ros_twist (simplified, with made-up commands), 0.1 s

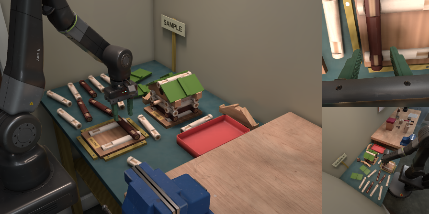R 436 21 71, 0 0 -100, -100 4 0, 48. Base. Camera -93 -884 743, 52 67 -52, 79 -62 -1

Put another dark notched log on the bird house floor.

twist: {linear: {x: 0.016, y: 0.235, z: 0.013}, angular: {x: 0.06, y: -0.06, z: 0.20}}
gripper: {position: 0.049}
cmd_vel: {linear: {x: 0.000, y: 0.000}, angular: {z: 0.00}}
